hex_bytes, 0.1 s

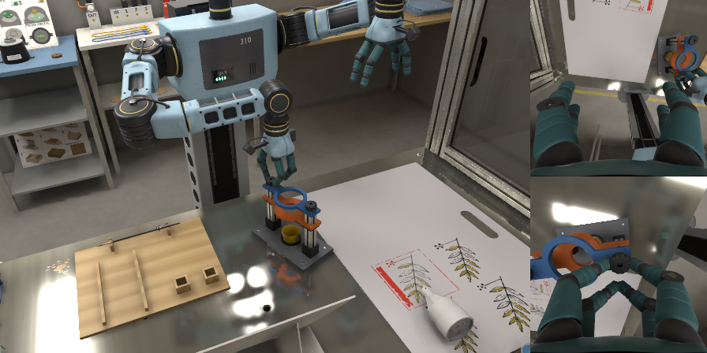R 9 625 892, 1 100 -1, -56 1 83, 20, tips 19 -16 130, 19 20 131, -19 4 130, -19 -5 130. L 261 388 972, 0 100 0, -87 0 -49, 112, tips 19 66 131, 19 -66 131, -19 -66 131, -19 66 131. Base. Camera 794, -2 57 82, 100 4 0

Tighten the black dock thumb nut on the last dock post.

7FF7E38027F8801955F51800800800800800800800800800800800800800800800800800800000800800800800800800800800800800800800800800800
